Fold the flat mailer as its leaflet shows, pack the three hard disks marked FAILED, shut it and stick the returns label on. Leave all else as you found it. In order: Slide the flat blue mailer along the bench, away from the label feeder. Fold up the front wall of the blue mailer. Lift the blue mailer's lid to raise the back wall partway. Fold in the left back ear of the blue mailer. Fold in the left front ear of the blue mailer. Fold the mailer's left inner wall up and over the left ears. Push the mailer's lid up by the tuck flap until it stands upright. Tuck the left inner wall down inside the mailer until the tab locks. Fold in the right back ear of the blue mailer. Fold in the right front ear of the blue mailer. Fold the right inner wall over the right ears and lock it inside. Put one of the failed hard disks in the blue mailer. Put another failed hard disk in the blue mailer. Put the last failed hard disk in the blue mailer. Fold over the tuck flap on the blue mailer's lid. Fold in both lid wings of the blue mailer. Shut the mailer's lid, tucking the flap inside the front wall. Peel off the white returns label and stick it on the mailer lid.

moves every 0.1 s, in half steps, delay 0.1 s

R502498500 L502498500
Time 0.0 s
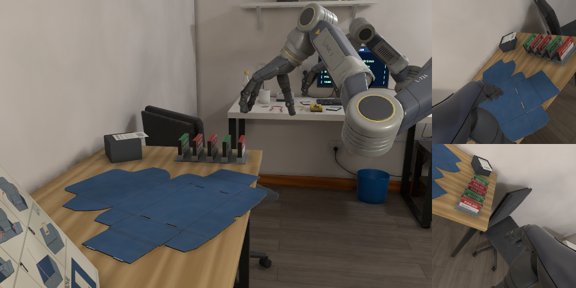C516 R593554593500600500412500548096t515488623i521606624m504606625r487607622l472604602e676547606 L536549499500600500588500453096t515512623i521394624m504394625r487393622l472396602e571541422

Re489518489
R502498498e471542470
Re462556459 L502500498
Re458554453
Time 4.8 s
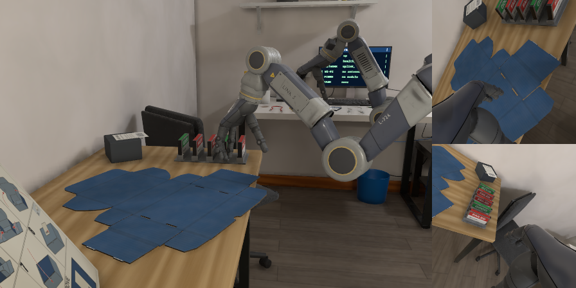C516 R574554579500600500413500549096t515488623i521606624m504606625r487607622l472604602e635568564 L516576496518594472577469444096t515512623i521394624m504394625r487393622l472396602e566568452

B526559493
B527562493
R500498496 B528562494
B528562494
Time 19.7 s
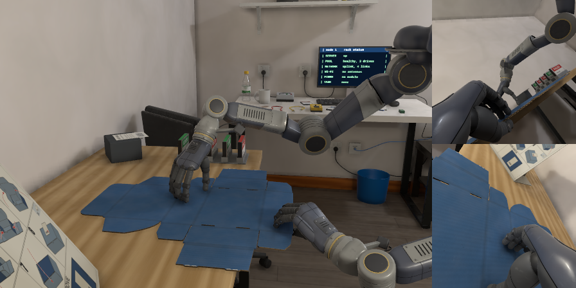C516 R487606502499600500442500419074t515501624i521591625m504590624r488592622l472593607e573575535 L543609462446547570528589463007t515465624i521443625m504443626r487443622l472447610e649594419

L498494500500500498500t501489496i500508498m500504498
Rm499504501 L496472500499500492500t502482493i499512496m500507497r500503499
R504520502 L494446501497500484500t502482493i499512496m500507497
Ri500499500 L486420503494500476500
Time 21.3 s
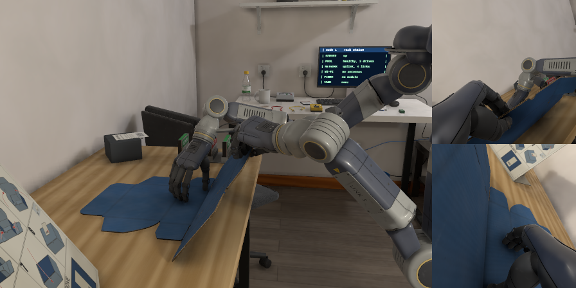C516 R487606503499600500441499419074t516502624i521592625m504591625r488592622l472593607e573576535 L522566466477573564567560456000t516460623i520445625m505448624r487448621l472448610e597603412

R504520500 L565568490504502528500
R510502499 L567582490505502530500i500513495r500501500
R518478498500498498500m500507501 L561590491507500530500
R538450493498484500500e503496516 L551596492507500530500
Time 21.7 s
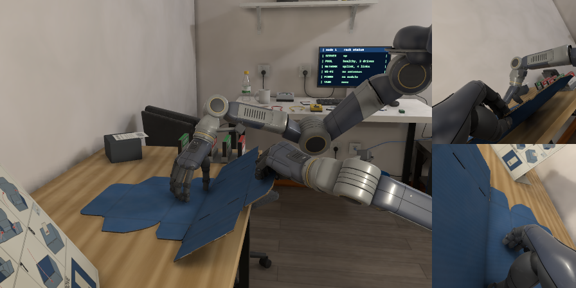C516 R489604502500600500442500419076t514503625i521592625m504597626r488592622l472593607e573576535 L536583464462563568551575459000t516460623i521445625m505447624r487449621l472448610e638599413

R559430489498466500500t501499500m500497500 L543600490505500530500
R573454488500454500500m500495499 L531594491504500528500t499483493i499512495r500501499
R577496489502450500500m500495499 L520584494504500524500
R568534492502464498500 L510566499502500520500
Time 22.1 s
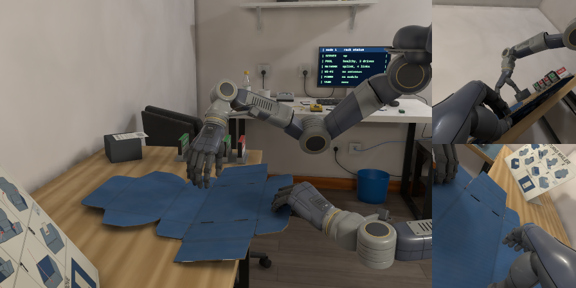C516 R501595501499600500464500407075t515502625i521592625m504594626r488592622l472593607e574576538 L542601462451552570536585462000t515460623i521446625m505446625r487449621l472448610e650593415

R552556494500484498500 L504548500499500514500
R534558493m500499500 L502526500499500506500
R514546497 L502512500
R502528500 L500498502497502494500
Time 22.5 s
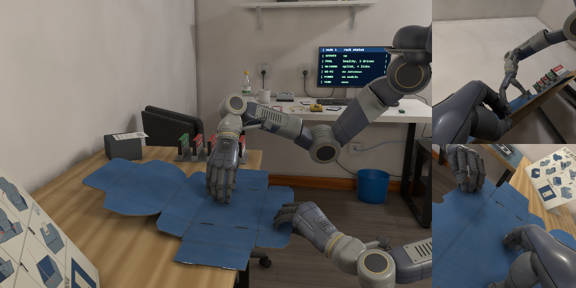C516 R511606499499600500476500403075t515502625i521592625m504592625r488592622l472593607e582583538 L543609462445545570528589464001t515461623i520445625m505445625r487447621l472448610e649593417

R502522502502500498500 L498488502497502490500
Rt500501500 L494474503494502478500
L488462503491502467500
Rm500501501 L480456506490502457500
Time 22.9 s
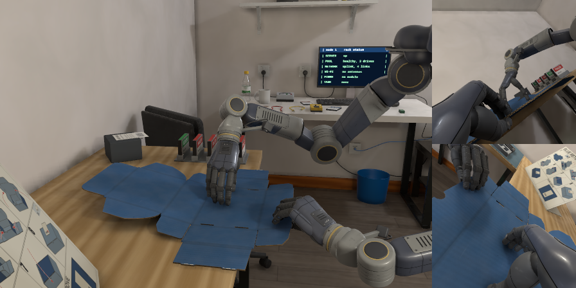C516 R510606499499600500476500403075t515501625i521592625m504591624r488592622l472593607e582584538 L542605462451553570537585462000t515461623i520446625m505446625r487449621l472448610e649593416

L472454506490500451500
Rt500502500i500500501 L463456509490500449500e426538498
Rm500501502 L455462510489500445500e393544511
L449470510489500441500t501482493m499500500
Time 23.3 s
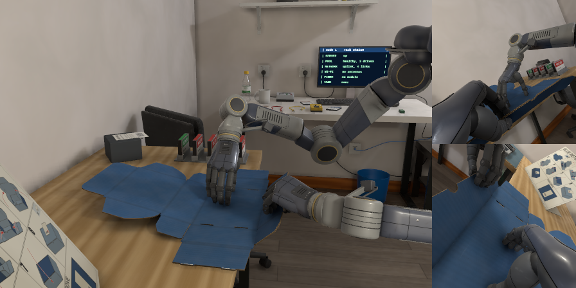C516 R510606499499600500476500403075t515501624i521592625m504591625r488592622l472593607e582584538 L537597464475571566564563456000t515461624i520447625m505448624r487450620l472448610e640598412

L441480511487498439500
Rt500502500 L437490511487498439500m500502499
L439504511487500443500
L445512511490500451500
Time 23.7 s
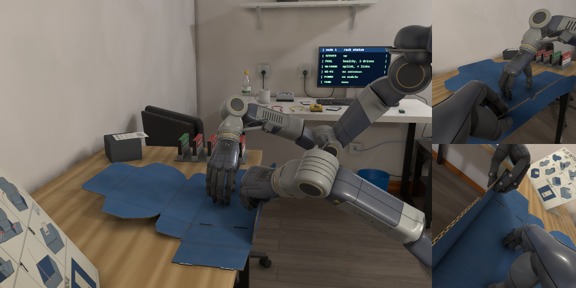C516 R510606499498600500475499403075t515501624i521592626m504592625r488592622l472593607e583584538 L525594466514580558586520452000t517460623i520445625m504450623r487450620l472448610e601604412

Ri501500499 L457518508491500461500t497484493
Rm500501501 L468518507493500470500
L484514503497500484500t496485494i500514494
hold
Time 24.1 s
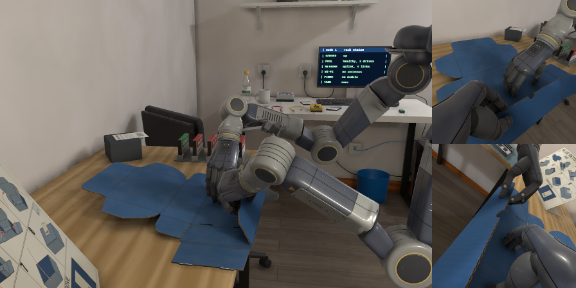C516 R510606499499600500475499403075t515501624i522592625m504592625r488592622l472593607e583584538 L519596467531577555588498453000t518459623i520444626m504450623r487450620l472448610e588601412

Rt499503500 L500506500
Ri499500500 Lt495486494
Rm501502502 L500504502498502500500t496490496i499510496
L498496504492502503500t499497499i500503499
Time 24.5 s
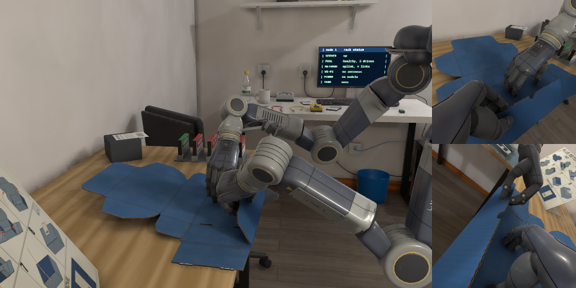C516 R510606499498600500475499403076t515501624i521592625m504592625r488592622l472593607e583584538 L519596467531578554588497453000t518459623i522444626m504450623r487450620l472448610e587601412

Rt499503501 L499488508485500507500t500501500i500499500m500499500r500499500l500499500
L503486510475498514500t500501500i500497500m500497500r500497500l500497500
L509488509467498517500t501501499i500495500m500495500r500496500l500496500
L519492506463498517500t501501499i500494500m500494500r500494500l500494500
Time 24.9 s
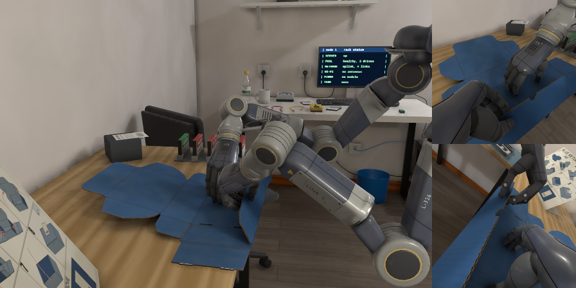C516 R510606499498600500475499403075t515501624i521592625m504592625r488592622l472593607e583584538 L519594468524588540589497455006t517466624i522441626m504447623r487448620l472445610e583599413

Rt499503500 L529494506463498517500t499511499i500488500m500486501r500485501l501486500
L532498503467498517500t498522500i499482500m500481502r500476501l500480500
R504518500 L532498501473498514500t498533499i499476500m500472502r500471501l499476501
R504500500 L532490499479498510500t498536497i499474500m500471501r500477502l499475498
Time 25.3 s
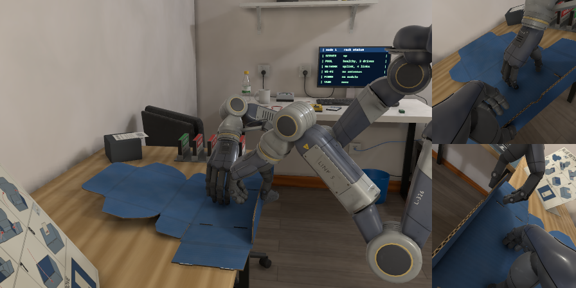C516 R510606499498600499475499403075t515502624i521592625m504592625r488592622l472593607e583584538 L524593468513597520590497458038t516481624i521427626m504431625r487429621l472429610e583599414

R506486499504500500500 L522474494484498505500t499535495i500477500m500470500r500472500l500477495
R512486495506500518500t499500500 L480458480490500503500t502514499i500482499m500479500l502487495
R518492494509500533500t500498500m500499499 L437448469494500501500t502501501r500487499l501489495
R522496494509502539500m499498499 L409450468496498500500t499494502l500493496
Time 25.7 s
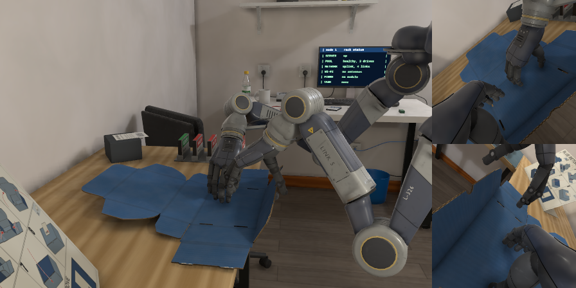C516 R511604499490599502475500403074t514504624i521592625m505594627r488592622l472593607e584586538 L523587464508599510591497459096t516516622i521397625m504397626r487398622l472403606e578597415

R520498494509502539500 L395458475496498500500l500496498
R520500494509500539500 L388470484494498501500r500499500l500498499
R520502494509502539500 L383478490494498503500
R520502494509502539500 L379486496496498502500
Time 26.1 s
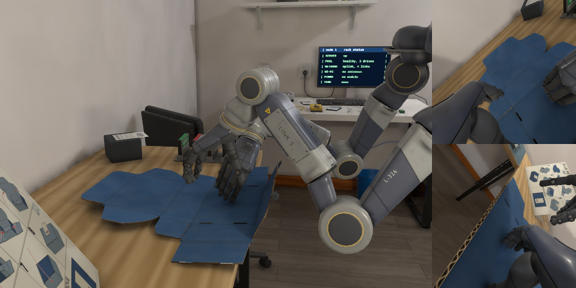C516 R514603498461592509474499403075t514502624i521592625m504592626r488592622l472593607e598595536 L499578459509599506592494461096t515511623i521397625m504396626r487395622l472397603e561586416

R518504494509500537500 L378494500496496502500
R510510497504500522500 L380504506496496504500
R504518500 L384512510496498504500
R500520500500500500500 L393522513494498503500
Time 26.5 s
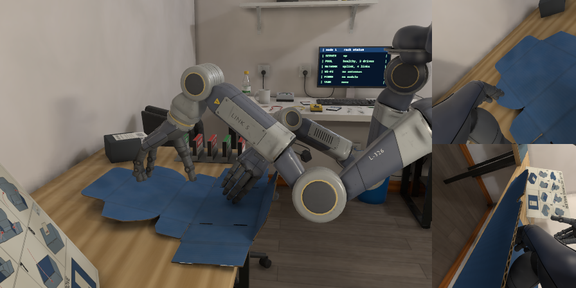C516 R516605498443581514474498404075t514502624i521592625m504592626r488592622l472593607e614602529 L469578460508600503593493463096t515511623i521397625m504396626r487395622l472397603e546568419

R502518500 L403528514
R502518502i501500501 L419534515496498504500
Rt502499500 L431540514
L447546513496498504500
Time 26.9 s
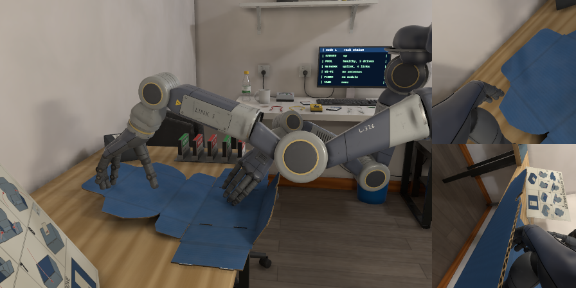C516 R516606498442580513474497404074t513503624i518592625m504592626r488592622l472593607e615602529 L452583462508600500593493464096t515511623i521397625m504396626r487395622l472397603e541556424

Rt503499500 L461552509
Rt504499500i504499500 L474554506
L488552503498498502500
Rt505499500 L500544502
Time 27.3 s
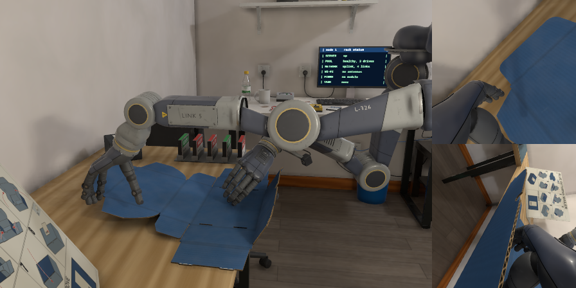C516 R516606498441580513474496404075t513502624i519592625m504592626r488592622l472593607e615602529 L444594464507600499593493465096t515511623i521397625m504396626r487395622l472397603e538543429

Ri505499501 L514524499498500502500
Rt505498500 L526496494
R500516500t505498500i505498501 L535456491500500504500
Rt505498501i505498501 L543424490503502506500
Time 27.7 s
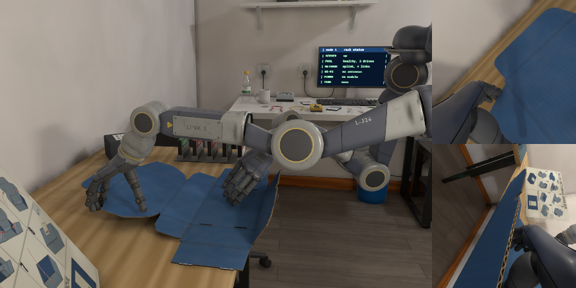C516 R516606498441580513474496404075t514502624i520592625m504592626r488592622l472593607e615602529 L447596463505600498594494466096t515511623i520392623m504396626r487395622l472397603e540551428

Rt505499501 L557416485503504508500i501505502e515550463
L567420482505508510500i501507503
Rt505499500i505499500 L575426480505512512500i502508503
Rt502504500i501498500m500499499 L590434476505514512500i502510504
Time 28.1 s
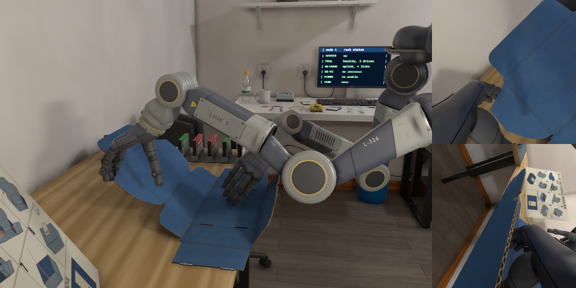C516 R516605497441580513474496404075t515502625i521591626m504592626r488592622l472593607e615602529 L461575459494600502592506461096t515511623i520390623m504396626r487395622l472397603e545567418

Rt501513500i500494500m500497499 L606442471505516512500i502511504
Rt501521499i500489500m500494499 L618456466507522511500i502512504
Rt502516500i501491501m500497500 L623476461507528509500i502512504
Rt503505500i502494501m500499500 L621494459507532509500i502512504
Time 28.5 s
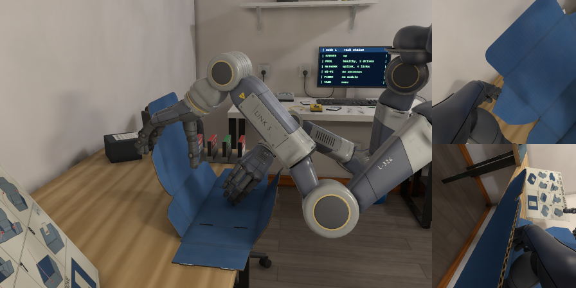C516 R516606497441580513474496403058t512516624i519591625m504587625r488592622l472593607e615602529 L484563452482598510584520450096t515511623i521394624m504396626r487395622l472397603e554579411

Rt503496501i502496501m500502501 L613508460507536509500
Rt503493500i502497500m500503500 L605522461509536509500
Rt503491500i502498500 L595534464511534509500i499505501
Rt503490500i502499500 L582538469509530507500i499502501
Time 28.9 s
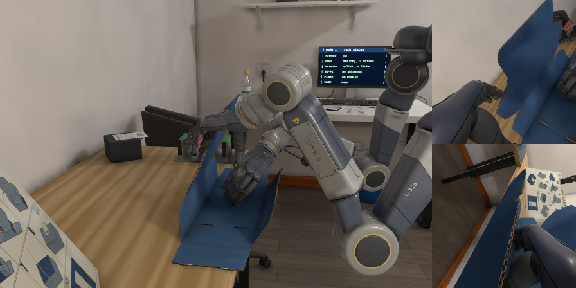C516 R516606497441580512474496403061t512514624i519590625m504589625r488592622l472593607e615602529 L505565445478595521569531434096t515511623i523402627m504396626r487395622l472397603e566589406

Rm500501500 L568540476508526505500i499499500
Rt503494500i502500500 L551536484506522503500i499496499
Rt503495500 L533526489502516502500i500497499
Rt503495500 L516514495i500497499
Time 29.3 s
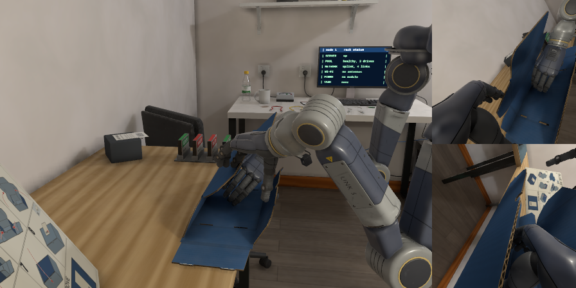C516 R516606497441580512474496403067t512508624i519591625m504591625r488592622l472593607e615602529 L518573441477593530554538425096t515511623i521401626m504396626r487395622l472397603e582599405

Rm500501500 L496498502500500498500i501496499
L455470516496486494500
R498514502501502494500t503496500 L414448531489472491500i501495499
R496514502498504482500 L385450542487464487500i500497499
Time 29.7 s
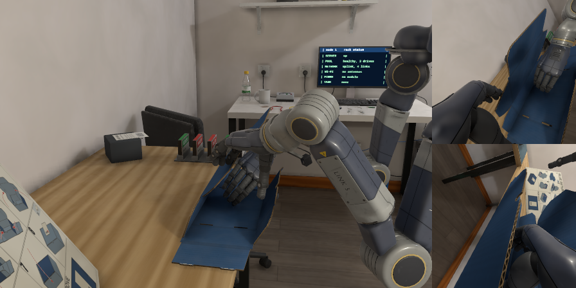C516 R516606497442580513474496403070t512506624i518591624m504591625r488592622l472593607e615602529 L513570442478594527559535427096t515511623i521397625m504396626r487395622l472397603e579597405

R494512504495506470500 L370464547487460485500
R494512504493506464500 L362486552487458485500
R494514504493508462500i502500501 L364508550487462485500
R494514503493508464500 L379526542489468487500
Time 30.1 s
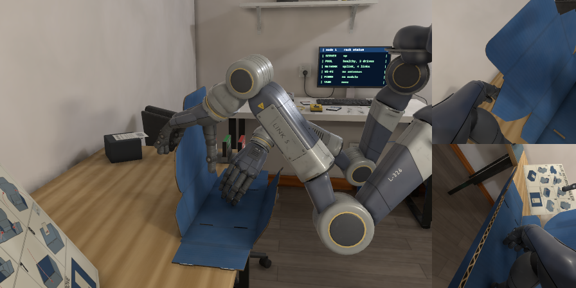C516 R516606497458590509471496404071t510505624i519591624m504591625r488592622l472593607e606599532 L485564452485598512581519445096t515511623i521395624m504396626r487395622l472397603e557582409

R496516502493508464500 L401536535491476489500e462450525
R496516502493508464500 L430534524493484493500i500501500
R496516502493506462500 L454528504499490494500
R496518502493506462500 L474530454513492493500
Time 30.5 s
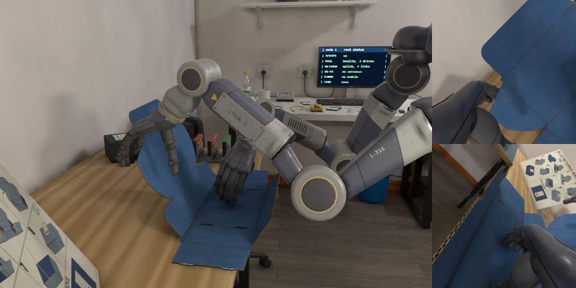C516 R515606497485599503466498406071t509505624i521591625m504591625r488592622l472593607e593592536 L465572457494600504591508458096t515511623i521398625m504396626r487395622l472397603e547569416

R498518502495508468500 L492538410525490490500
R502518500496506480500 L520560408531488487500
L546580430531490485500
L564590456531490485500
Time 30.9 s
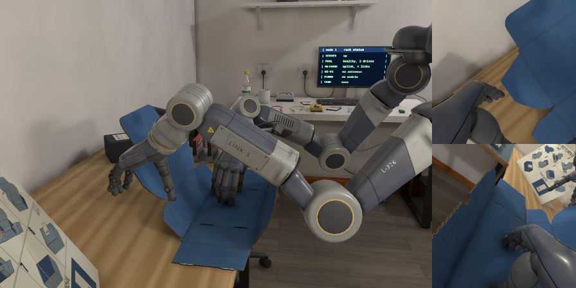C516 R515606497498600500463499407072t510503624i521590625m504591625r488592622l472593607e589589536 L467582442501597522594507466096t515511623i521400626m504396626r487395622l472397603e551576410

L568582476527490488500
L543548490515494493500
L512514497
R504518502502500496500
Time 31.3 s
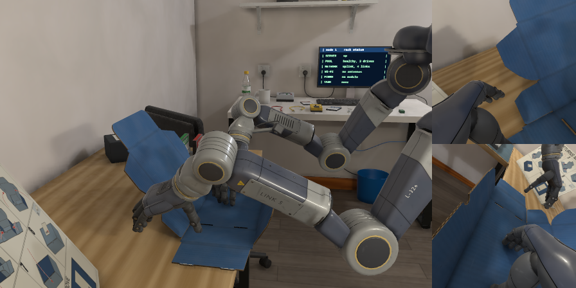C516 R515606497498600500462499407073t511503624i521590625m503591625r488592622l472593607e588589536 L478596438506592538596506472096t515511623i521400626m504396626r487395622l472397603e566590407

L500500502
hold
hold
R508516499
R510514499502498496500
